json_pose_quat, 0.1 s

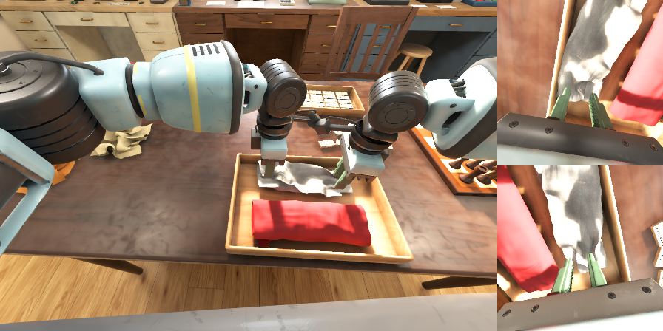R 462 -236 51, 0 1 -100, 97 -23 0, 26. L 507 -68 52, 0 0 -100, -100 7 0, 34. Base. Head -3 52. Camera 224 -4 422, 61 -3 -79, -5 -100 0
{"right": {"position": [0.462, -0.236, 0.051], "rotation": [0.003, -0.784, -0.621, -0.005], "gripper": 0.026}, "left": {"position": [0.507, -0.068, 0.052], "rotation": [0.001, 0.681, -0.732, -0.002], "gripper": 0.034}, "base": [0.000, 0.000, 0.000], "head": [-0.052, 0.908]}

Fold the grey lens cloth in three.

{"right": {"position": [0.461, -0.235, 0.038], "rotation": [0.002, -0.786, -0.618, -0.005], "gripper": 0.029}, "left": {"position": [0.507, -0.068, 0.039], "rotation": [0.000, 0.681, -0.732, -0.001]}}
